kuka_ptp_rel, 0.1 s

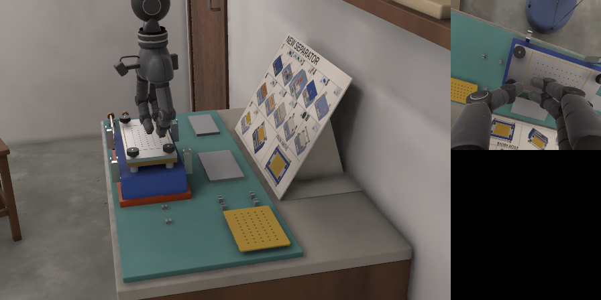R joints 132 24 -116 116 -67 31 73, 645 -46 158, -1 0 -100, -29 96 0, 9, tips 0 -15 173, 15 17 175, -15 17 175. Torso joints 526. Base. Camera 577 -1286 650, 15 90 -41, 98 -18 -2

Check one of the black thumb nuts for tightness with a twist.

PTP_REL {A1 0.36, A2 -0.50, A3 -0.27, A4 0.38, A5 1.34, A6 -0.03, A7 -7.74}
GRIP(16.9)
SET_thumb({thumb_x 0.0, thumb_y -9.7, thumb_z 3.5})
SET_index({index_x 0.0, index_y 6.6, index_z 1.9})
SET_middle({middle_x 0.0, middle_y 7.7, middle_z 2.0})
SET_torso({t1 1.1})
